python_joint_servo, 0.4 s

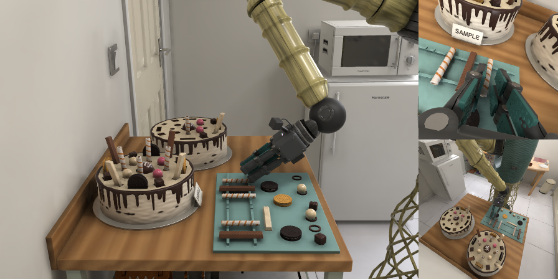R joints 114 19 35 134 35 83 -31, 626 -130 53, 74 -25 -62, -32 -95 0, 17. Torso joints 703. Base. Camera 1002 799 512, -26 -90 -35, -96 28 -2
arm.servo_j([1.981, 0.334, 0.612, 2.346, 0.618, 1.453, -0.535])
arm.gripper.move(0.017)
torso.move(0.703)
base.move(0.000, 0.000, 0.000)

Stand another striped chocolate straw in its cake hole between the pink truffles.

arm.servo_j([1.971, 0.331, 0.606, 2.337, 0.609, 1.450, -0.531])
arm.gripper.move(0.009)
